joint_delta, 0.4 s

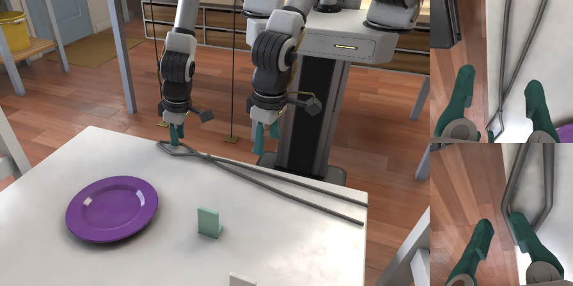R joints 16 56 9 93 -23 32 -89, 490 -261 750, 0 -8 -100, 99 13 -1, 20. L joints -32 57 -13 74 13 52 94, 525 -20 825, -1 2 -100, 98 -20 -1, 58. Torso joints 619. Camera 1098 109 1227, -75 -33 -58, -39 92 -1

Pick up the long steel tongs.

R490493487538501474530499 L500501500499500500500500
